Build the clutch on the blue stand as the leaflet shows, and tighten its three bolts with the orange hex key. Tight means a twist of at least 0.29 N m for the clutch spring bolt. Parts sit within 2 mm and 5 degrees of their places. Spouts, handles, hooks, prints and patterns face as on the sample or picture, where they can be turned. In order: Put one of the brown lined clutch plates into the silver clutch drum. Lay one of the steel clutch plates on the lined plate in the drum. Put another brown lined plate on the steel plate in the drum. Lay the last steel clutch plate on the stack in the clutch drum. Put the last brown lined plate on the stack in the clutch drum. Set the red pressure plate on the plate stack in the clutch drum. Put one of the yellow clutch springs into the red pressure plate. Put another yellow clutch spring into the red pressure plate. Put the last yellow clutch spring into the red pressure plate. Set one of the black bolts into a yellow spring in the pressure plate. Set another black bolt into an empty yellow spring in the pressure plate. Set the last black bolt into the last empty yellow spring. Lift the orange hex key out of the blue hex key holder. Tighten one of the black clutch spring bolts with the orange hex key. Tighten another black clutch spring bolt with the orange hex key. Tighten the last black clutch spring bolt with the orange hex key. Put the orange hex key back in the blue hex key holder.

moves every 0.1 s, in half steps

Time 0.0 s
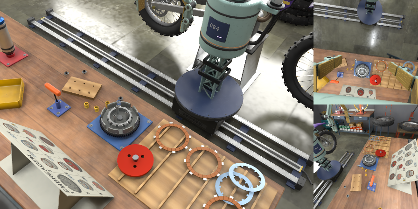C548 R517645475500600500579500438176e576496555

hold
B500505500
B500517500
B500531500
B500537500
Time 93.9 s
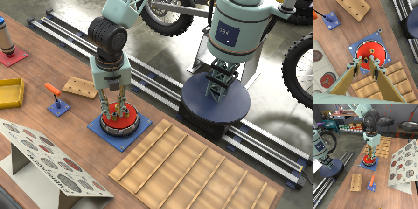C548 R477713427500600500596500528032e538557498

hold
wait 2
R500482500
R500462503500500500508
R502442514500506500500
R502444531500512500500
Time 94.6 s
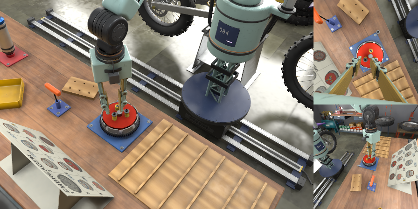C548 R477705429500600500597500526041e540553500

R504478555500522500500
R505518576500532500500
R507546588501538498500
R507548590501538498500
R504548591503538500500
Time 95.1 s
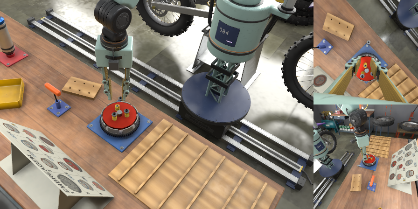C548 R479711449500600499600500497040e539544509

R506552589503536500500
R505556584503532500500
R505560576501526498500
R504554558501516498500
R503540540503508500500
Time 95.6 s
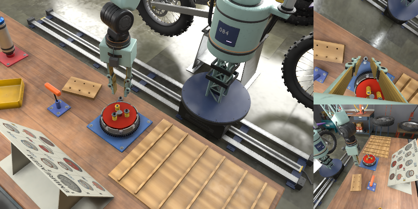C548 R480725468500600499597500474040e532545515

R502520517
hold
hold
hold
R500514500
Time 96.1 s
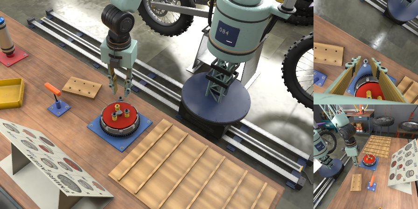C548 R480727469500600500596500473040e532546515

R502528501
R502536501
R500530500
R500518500
hold
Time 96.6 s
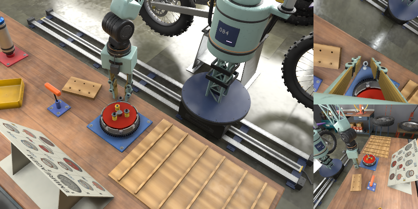C548 R480734469500600500596500473040e529551513

hold
R500498500500500500474
hold
hold
hold
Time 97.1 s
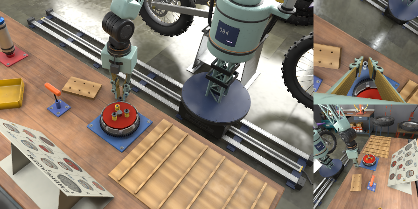C548 R480734469500600500596500473020e529551513

hold
hold
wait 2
R500482500
R501462496
R500436483
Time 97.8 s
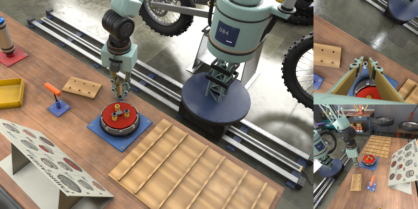C548 R480730469500600500596500473019e531548514

R500424463
R498422439
R499432422
R498446409
R500458410
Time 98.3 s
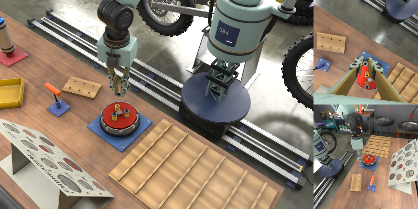C548 R480712453500600501596500473019e538543511

R499478424
R498498449
R499506474
R500506490
hold
